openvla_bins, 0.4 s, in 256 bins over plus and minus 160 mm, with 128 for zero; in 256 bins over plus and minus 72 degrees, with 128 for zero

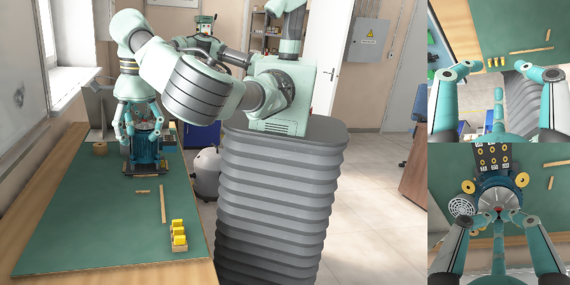R -270 -109 1173, -6 93 36, -43 30 -85, 7, tips 0 -11 147, 10 6 147, -10 5 147. L -190 -18 736, -6 93 36, -55 -33 76, 59, tips 0 38 147, 33 -19 146, -33 -19 146. Base. Camera 576, 6 -93 -36

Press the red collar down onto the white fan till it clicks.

128 137 131 128 128 128 13 128 128 128 128 128 128 128 128 128 128 128 128 128 128 128 108 128 128 128 128 128 128 128 128 128 128 128 128
